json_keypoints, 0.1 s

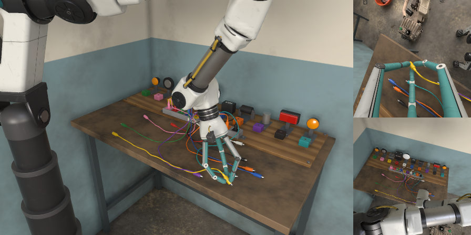R 87 -570 55, -18 -31 -93, 48 80 -36, 9, tips 0 -12 198, 9 5 198, -9 5 199. Base. Camera -589 -516 608, 88 13 -46, 14 -99 -1
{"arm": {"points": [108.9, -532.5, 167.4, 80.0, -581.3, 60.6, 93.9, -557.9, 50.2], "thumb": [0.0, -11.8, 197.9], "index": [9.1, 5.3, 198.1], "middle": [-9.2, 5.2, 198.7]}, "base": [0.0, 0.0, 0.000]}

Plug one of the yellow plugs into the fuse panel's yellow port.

{"arm": {"points": [109.0, -532.6, 167.1, 82.1, -577.8, 58.8, 91.6, -561.7, 51.6], "thumb": [0.0, 0.2, 193.9], "index": [-6.9, -4.7, 191.1], "middle": [7.8, -4.8, 190.7]}, "base": [0.1, 0.0, 0.000]}
